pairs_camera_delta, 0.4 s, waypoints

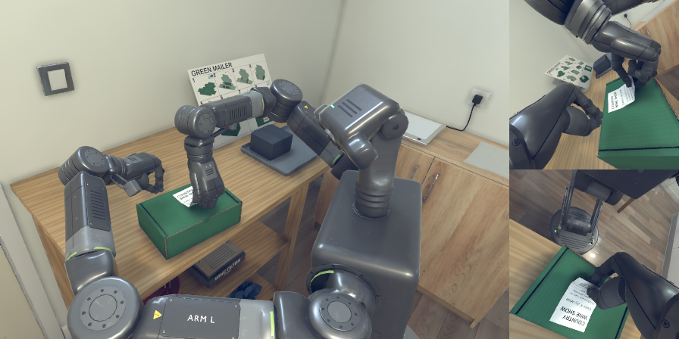R -131 76 875, -35 56 75, 56 77 -30, 0, tips 14 38 123, 23 46 124, 6 48 122, -10 43 56, -22 41 51. L -248 45 858, 11 59 80, -51 72 -47, 0, tips 14 -39 124, 23 -47 125, 7 -50 125, -10 -41 61, -22 -40 55. Base. Camera 1531, 9 -82 -56

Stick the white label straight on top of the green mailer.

R: position x=+0 y=-1 z=+0 rotation rx=-0.1 ry=+0.1 rz=-0.1 thumb thumb_x=+4 thumb_y=+32 thumb_z=-17 index index_x=-5 index_y=-13 index_z=-7 middle middle_x=-1 middle_y=-12 middle_z=-8 ring ring_x=+0 ring_y=+0 ring_z=+0 little little_x=+1 little_y=-1 little_z=+1 | L: position x=+1 y=-1 z=+0 rotation rx=+0.0 ry=+0.0 rz=+0.0 thumb thumb_x=+0 thumb_y=-4 thumb_z=-2 index index_x=+1 index_y=-2 index_z=+0 middle middle_x=+0 middle_y=+1 middle_z=+0 ring ring_x=+0 ring_y=+0 ring_z=+0 little little_x=+1 little_y=+0 little_z=+1 | base forward=+0 left=+0 turn_left=+0.0
